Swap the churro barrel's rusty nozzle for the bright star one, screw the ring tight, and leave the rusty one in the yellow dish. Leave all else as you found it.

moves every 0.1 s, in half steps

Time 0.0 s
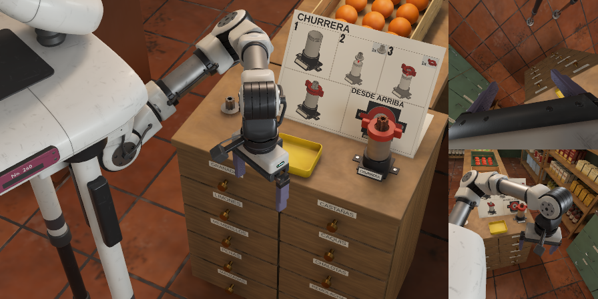C545 R506758479500600499437501577110e498725566

hold
R511504514500492500500
R531512534503478500500
R549520556503466500500
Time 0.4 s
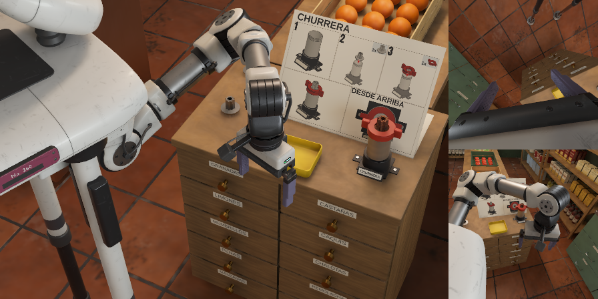C545 R510759484500600500429500571110e497725569

R561524569500464500500
R567526577500464500500
R569526580500464500500e457500547
R569526580501464499500e453486543
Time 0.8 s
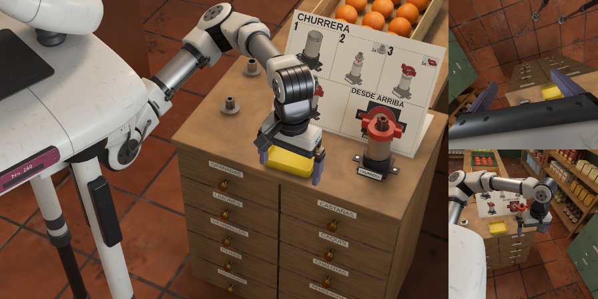C545 R524765500499600500413500550110e490728579

R571526579501464499500e461492535
R571526579500464500500
R571526579499464499500
R569526580500464497500
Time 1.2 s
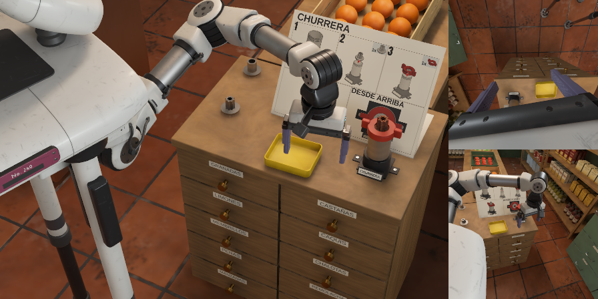C545 R539770516500600499403500526110e484729585

R568526579501466499500
R571526579501466499500
R571526579501464499500
R569526580500464500500
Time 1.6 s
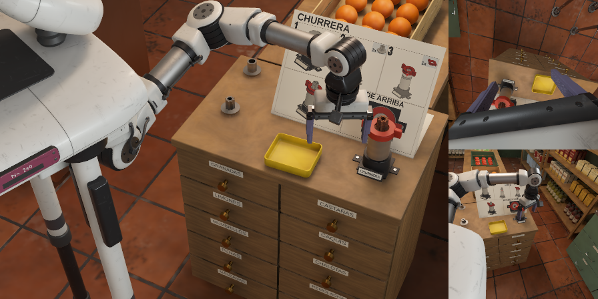C545 R553776533499600500400499500110e482732587

R569524580500464500500
R571522579501464499500
R570522577500464497500
R571522579500466497500
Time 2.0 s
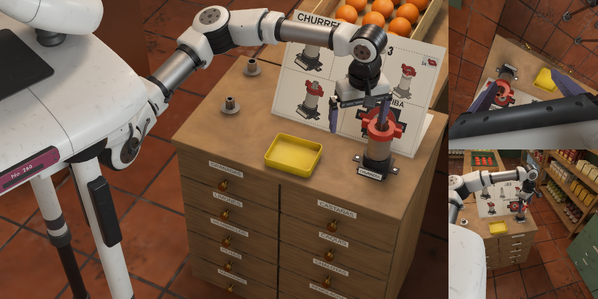C545 R566780547499600500403499478110e485735586

R572520580501466499500
R572520577501464499500
R570522577501464499500
R557532565501464499500
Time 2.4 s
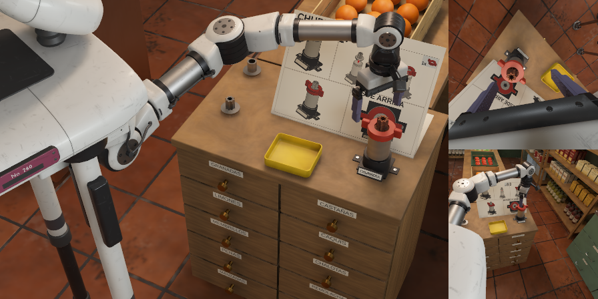C545 R582786566499600500413499451110e492738580

R540546542500464497500
R522550520500472497500
R510540507501484499500
R503524500
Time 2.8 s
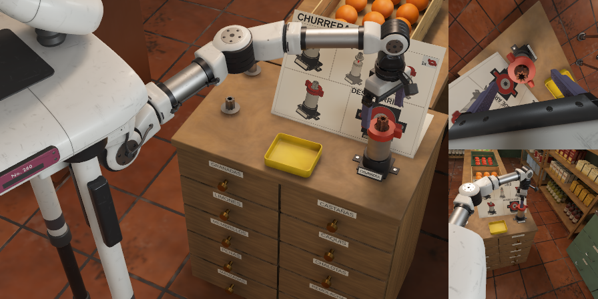C545 R586795571500600500423500437110e496743578

R500512497500498500500
hold
hold
R500504497
R497532494
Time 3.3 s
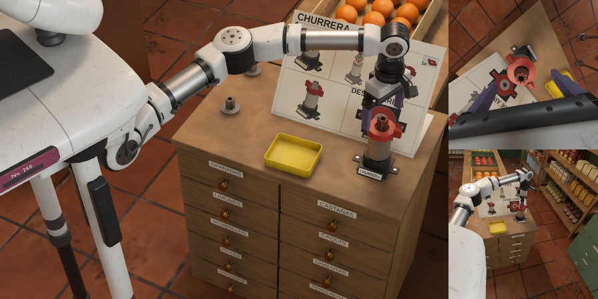C545 R586796570500600500423500436110e496744578

R492560494
R482564501
R472546511
R453524520
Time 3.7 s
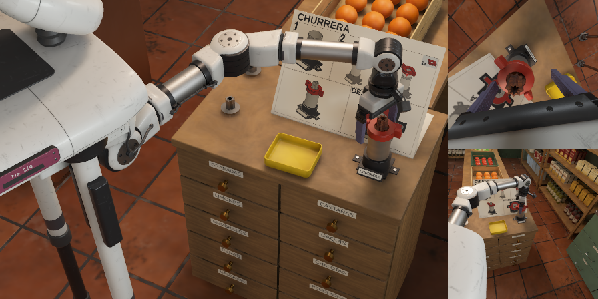C545 R582807570500600500423500437110e492749583

R439508520
R432500505
R434498483
R449498474
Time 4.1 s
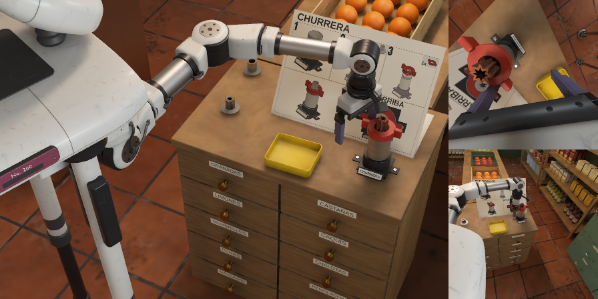C545 R569808571500600500423500437110e481748593

R466500474
R478500469
R478500454
R487500440
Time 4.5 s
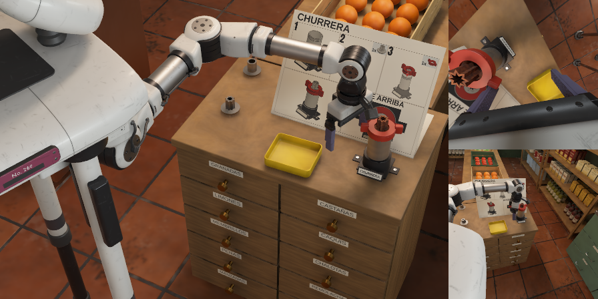C545 R565808567501600500423500436110e478747595

R502500434
R525500431
R548498434
R570498452
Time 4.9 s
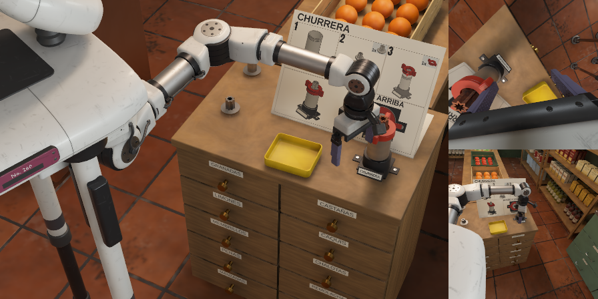C545 R566808553500600500423500436110e485747589

R582500473
R583500508
R576498541
R551498570
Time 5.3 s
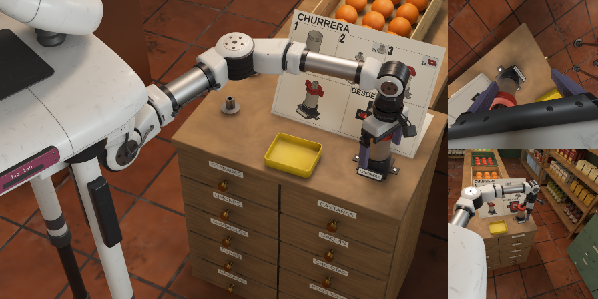C545 R584808552499600499423499436110e497748577

R526498584
R492498586
R463498577
R438498560
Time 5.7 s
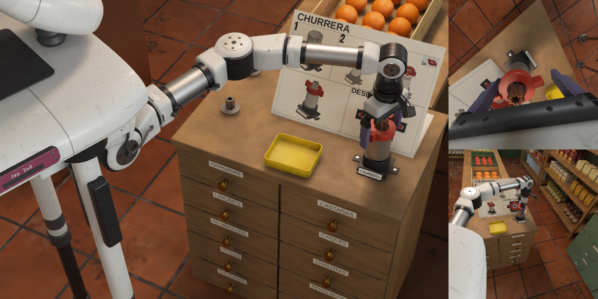C545 R586807566500600500423499437110e494749581

R424500540
R416500509
R418500476e437500550
R434498444e457498530
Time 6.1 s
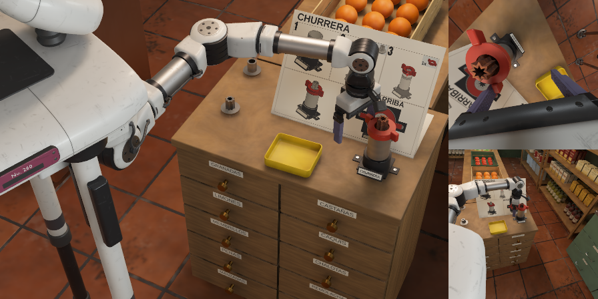C545 R570807572500600500423500437110e480747593

R457500424
R494500416
R527500418
R551500429
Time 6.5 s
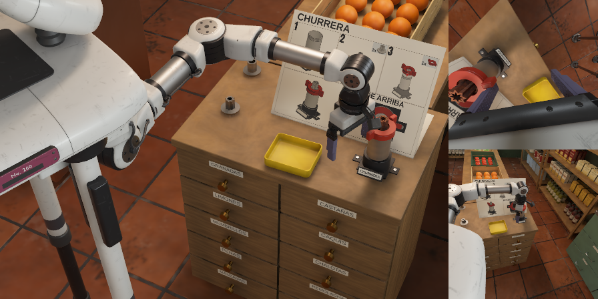C545 R566807555500600500423500436110e482747592

R566498444
R578498477
R583498508
R573500544
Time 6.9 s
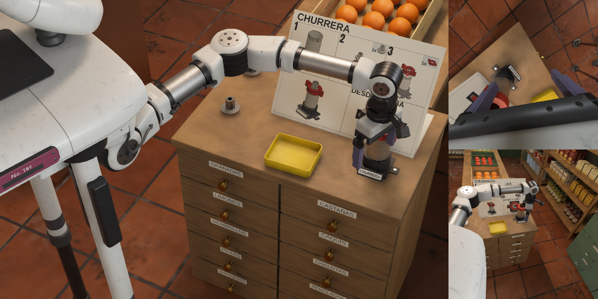C545 R581807549499600500423499436110e495748580

R556500566
R523498581
R492498583
R462498579
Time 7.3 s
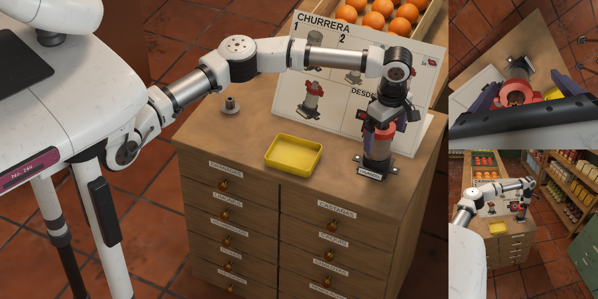C545 R586807564499600500423499437110e497749578

R444498566
R426500538
R415500510
R417500475
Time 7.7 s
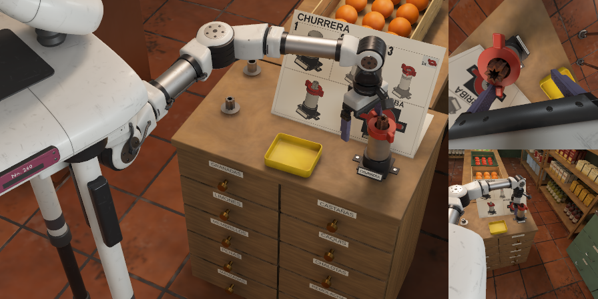C545 R572806573500600500423500437110e483747591

R432500447
R462500423
R493500415
R524500416
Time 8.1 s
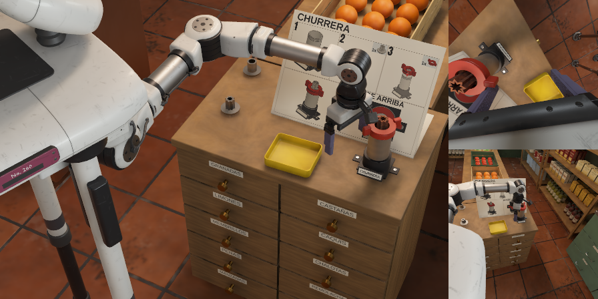C545 R564806559500600500423500436110e479746594

R548498429
R569498450
R581498474
R583500508
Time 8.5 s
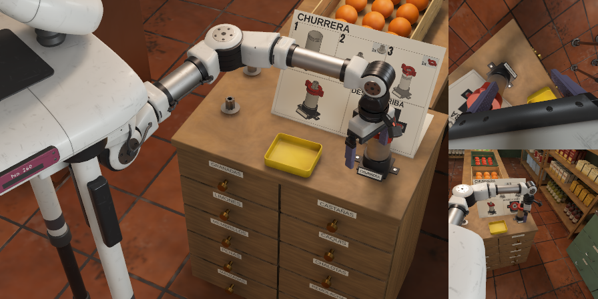C545 R576806549500600500423499436110e492746583

R576500538
R551500567
R526498581
R497498578
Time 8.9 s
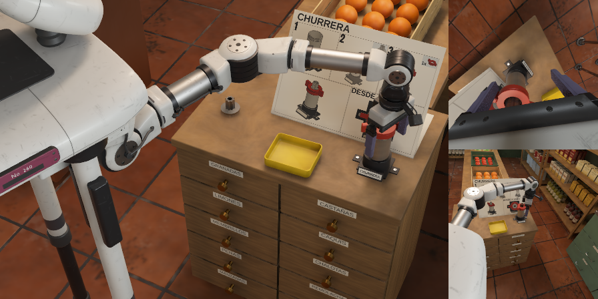C545 R587806560499600500423499437110e498748576

R479498562
R474500545
R478500532
R487500515
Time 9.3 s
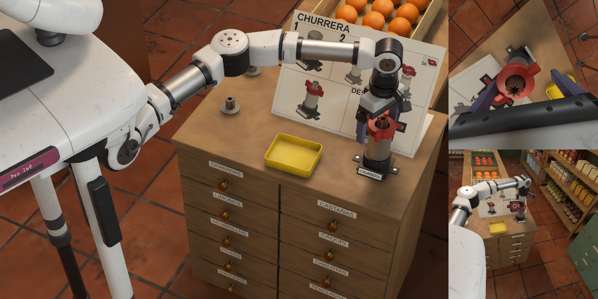C545 R584806569500600500423500437110e493748582

hold
hold
R500500500
R497500503
R481500510
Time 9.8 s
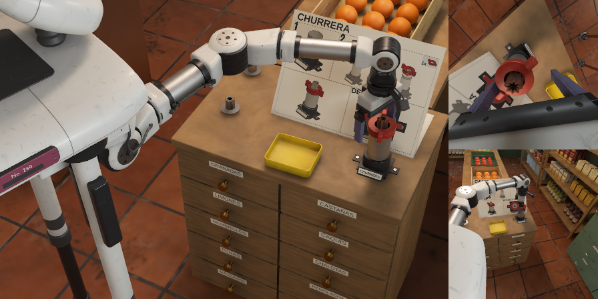C545 R583806571500600500423500437110e492748583

R464500518
R452500516
R449500508
R451500492
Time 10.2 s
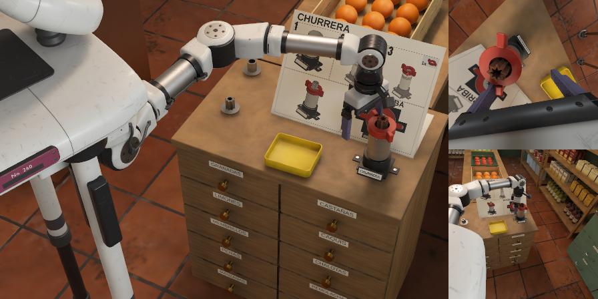C545 R574806573500600500423500437110e484747590

R459500487
R493500501
R532500519
R558502514
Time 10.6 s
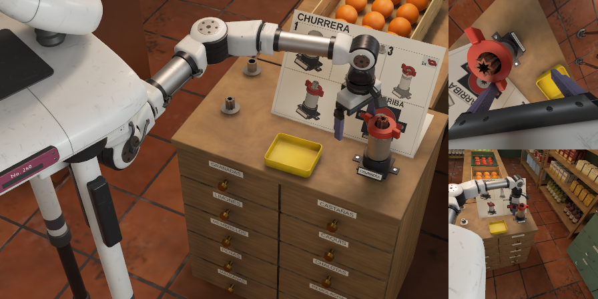C545 R571805573500600500423500436110e483746591

R565502495500500500475
R567500480
R561498474
R540500481
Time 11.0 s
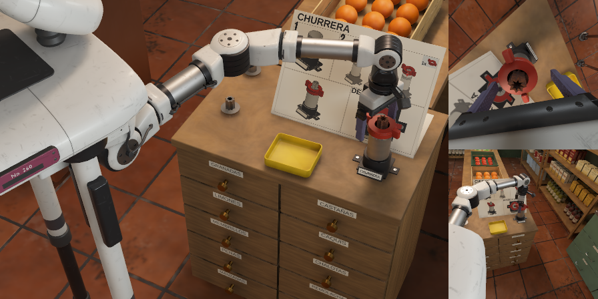C545 R585806571499600500423499436102e495748580

hold
hold
R500498500501500499472
hold
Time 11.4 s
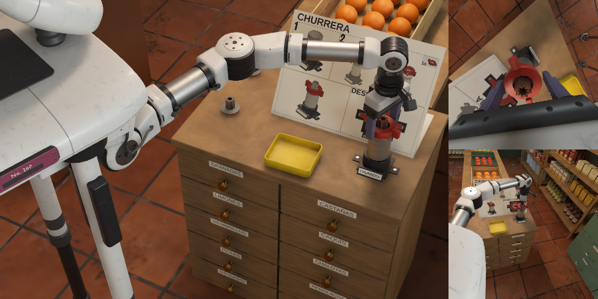C545 R587806570500600500423500436071e496748578

R500500500500500500500
hold
R499500499500494500500
R500498500500464500500
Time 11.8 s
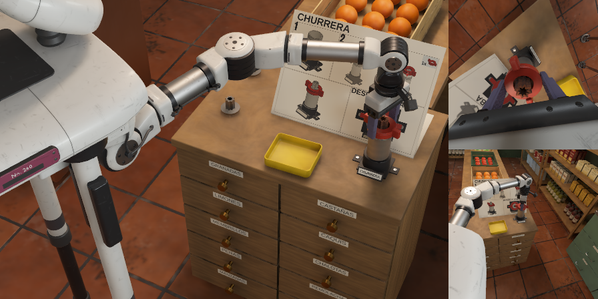C545 R587806570500600500425500433069e496748578

R500498500500428500500
R499496499500410500500
R499494499500412500500
R500492500500444500500
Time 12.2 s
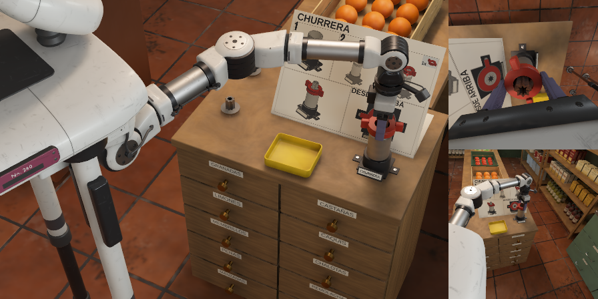C545 R587805570500600500475500403069e496747578

R500490500500478500500
R500492500
hold
hold
hold
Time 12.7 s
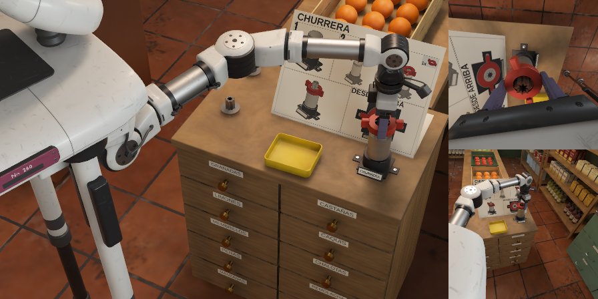C545 R587804570500600500479500402069e496746578

R500464500500498500500
R494434503500496500500
R467430521500494500500
R437456541500494500500
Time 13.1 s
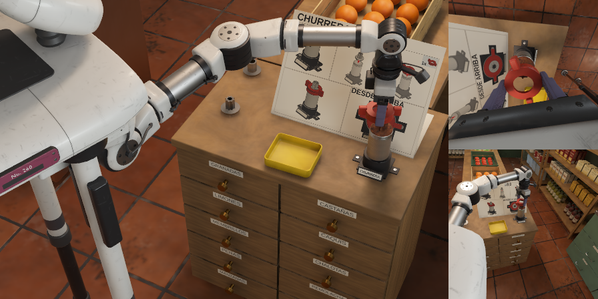C545 R583793573500600501482501402069e494741579

R414486555500494500500e417492578
R404510557499496501500
R403528552499496501500
R403538547499494501500
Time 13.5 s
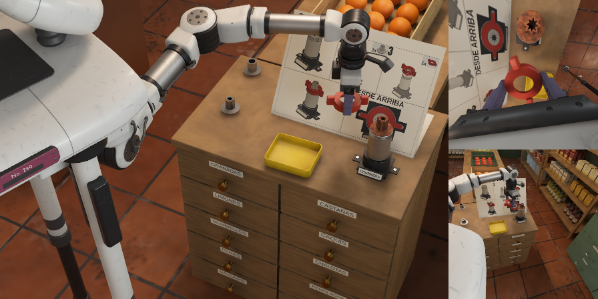C545 R564795584501600500486501401069e476741595

R405548540499494501500
R405552537499494501500
R406556535
R408556534500494503500
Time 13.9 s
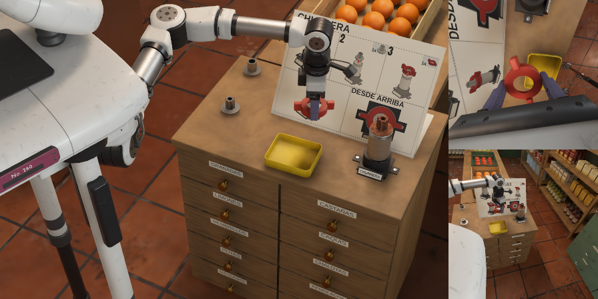C545 R544806592500600500489500401069e456744605

R408556531499494501500
R408556531500494500500
R406556532500494500500
R406554532
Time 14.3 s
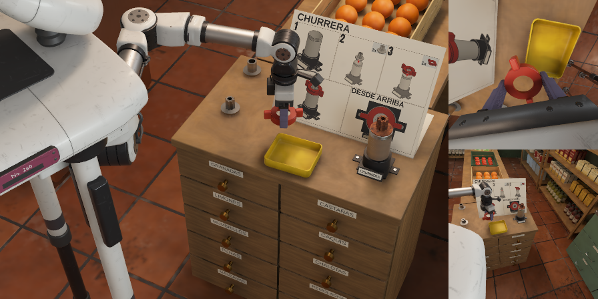C545 R525817598501600500494500400069e437749610

R408556531499496501500
R410558528500494500500
R428558523501494501500
R449558516501494501500
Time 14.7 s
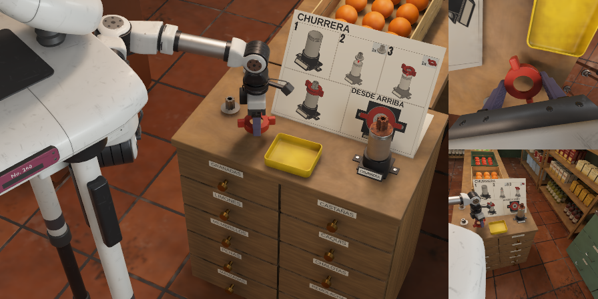C545 R510828604500600500497500400069e420753610

R474552508
R491542503
R499528501
R500520500
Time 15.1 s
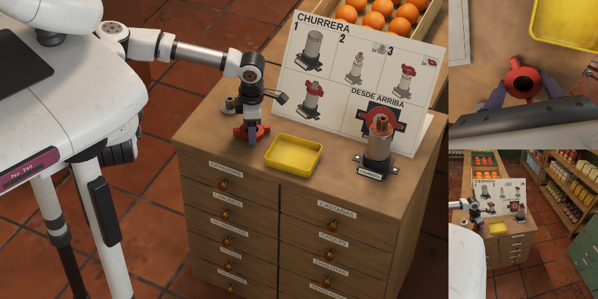C545 R506837605500600500498500400069e418758610

hold
R500508500500498500500
hold
hold
R500508500500500500513
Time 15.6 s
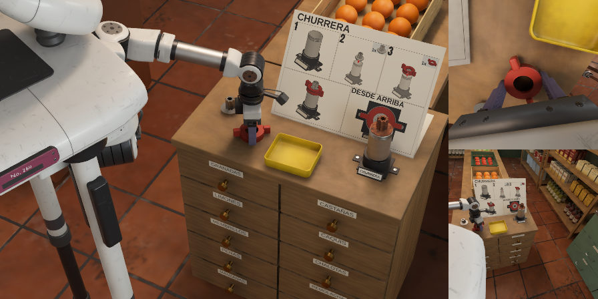C545 R506837605500600500499500400069e418758610

hold
hold
hold
R501500499
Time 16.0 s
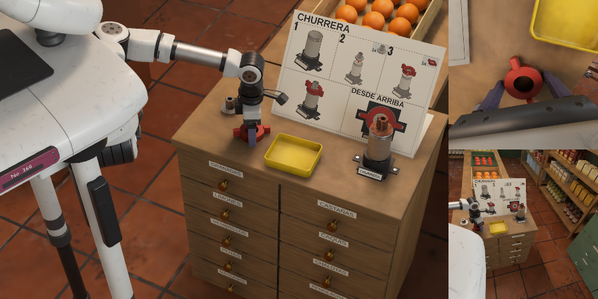C545 R506837605500600500499500400082e418758610

R506476497
R516450493
R543436481500506500500
R573440469500512500470e572482503
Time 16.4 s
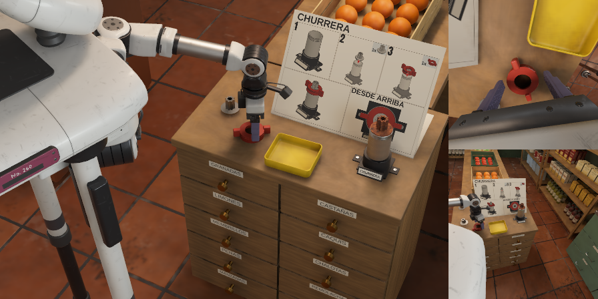C545 R509831604500600500499500400082e421754610

R593450460500516500500
R597460459500516500500
R598462458500516500500
R598460458500516500500
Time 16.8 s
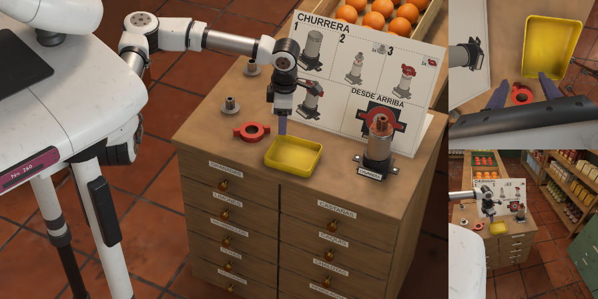C545 R530820594500600500486500401055e441751610

R597458459500516500500
R597456459501516499500
R597454459500516497500
R595452460499516499500
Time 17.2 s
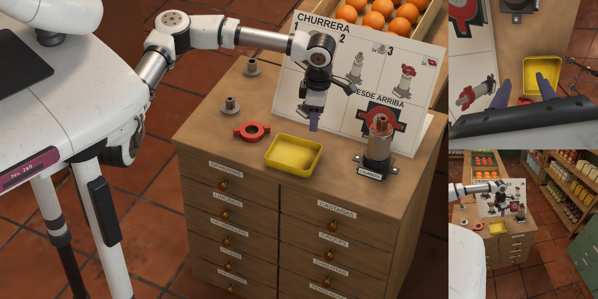C545 R550811586500600500475500403052e461748604

R594450462500516500500
R593450460501516499500
R593448460501514499500
R593448460500514500500
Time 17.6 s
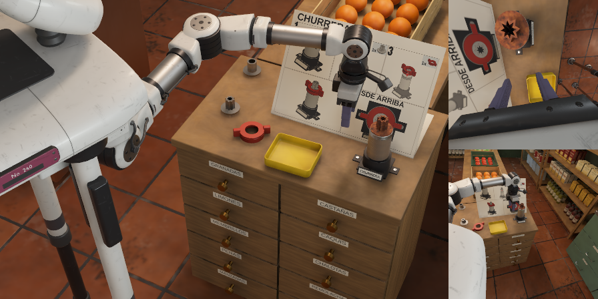C545 R569801578500600500464500407052e480744593

R594450462500516500500
R590462463500516497500
R560504475500516497500
R527546491501516499500
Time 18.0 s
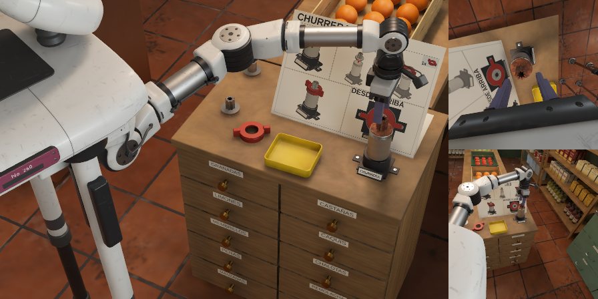C545 R586794570500600499454499411052e496743578

R507558502501510499500
R503542500501506499500
R500522500
hold
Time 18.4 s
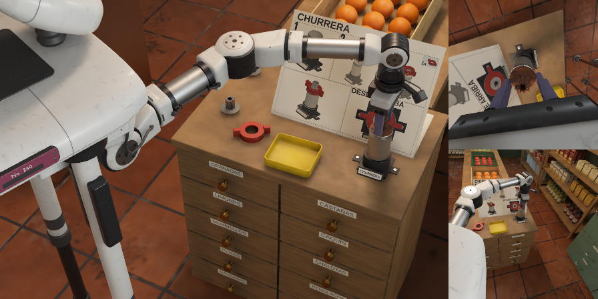C545 R587803570500600500449500414052e496747578

hold
R500500503500500500460
R500498500500500500460
R500500500500500500460
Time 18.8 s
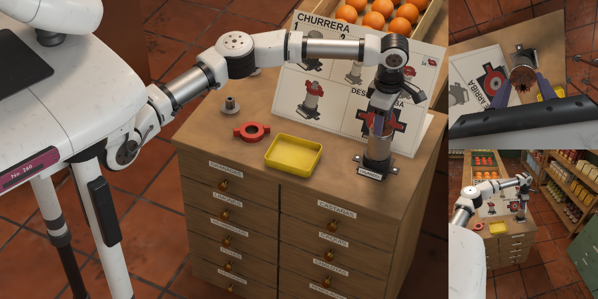C545 R587803570500600500449500414052e496747578

hold
R500500500500500500460
R500500500500500500470
R500498500
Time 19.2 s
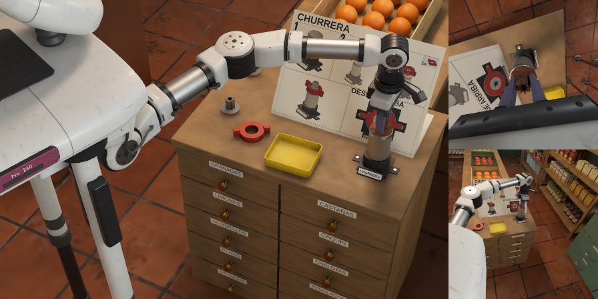C545 R587803570500600500449500414027e496747578

R500488500
R500476500
R500464500
R500462500
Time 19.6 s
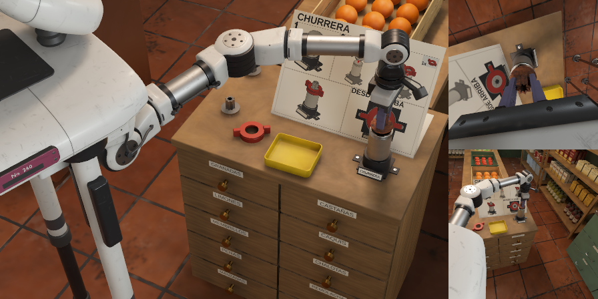C545 R587799570500600500449500414027e496745578

R500472500
hold
hold
hold
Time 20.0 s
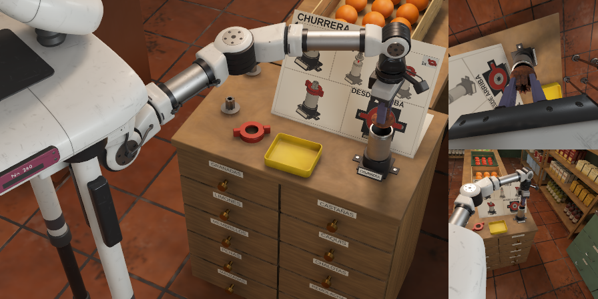C545 R587796570500600500449500414027e496743577

R470500504
R439502509
R412504516
R401512515
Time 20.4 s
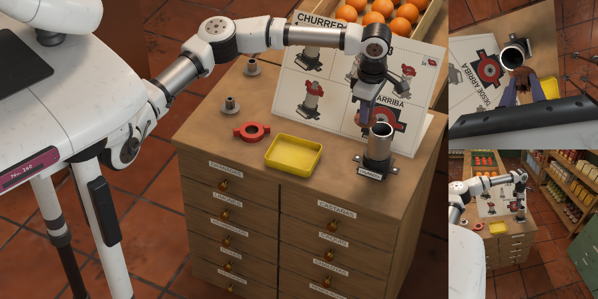C545 R577796572501600501449501414027e487742587

R396528517
R399542517
R405554517
R408560514e419530545
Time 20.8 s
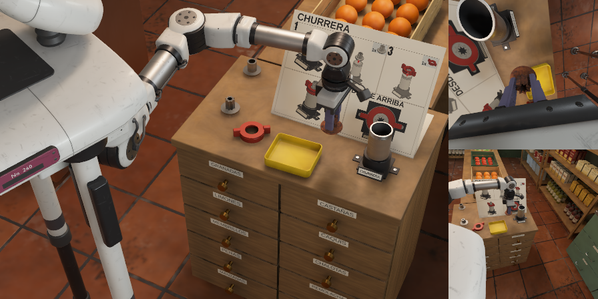C545 R554805575501600500449501414027e468744600

R408560514
R409556516
R419554514
R433550512
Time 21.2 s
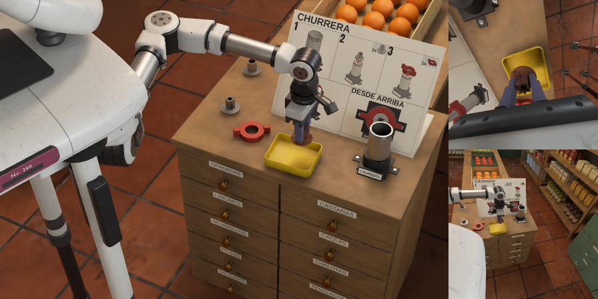C545 R536817578501600500449501414027e452750607

R459540506500500503500
R480530503
R496516501
R500506500
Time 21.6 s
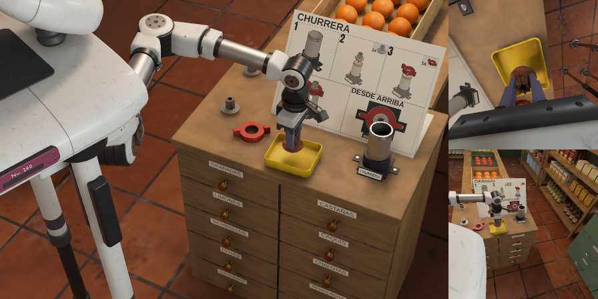C545 R533822579500600500449500414027e447753608

R500500500
hold
R500504500
R500522500
R500542500
